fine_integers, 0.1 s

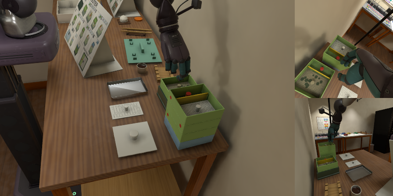R 534 -286 212, 14 16 -98, 8 -99 -15, 28, tips 15 26 124, 23 68 125, 6 69 125, -10 40 66, -21 39 59. Base. Camera 247 -830 625, 24 70 -67, 96 -27 6
53377,-28552,21178,-29783,-1077,-2267,2793,1490,2552,12428,2347,6819,12524,601,6871,12479,-970,3997,6599,-2106,3893,5936,0,0,0

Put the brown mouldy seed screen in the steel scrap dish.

54155,-27111,20254,-29616,-4497,-2105,2797,1490,2509,12420,2300,6806,12470,599,6878,12476,-974,4004,6592,-2092,3952,5869,-1,-3,0
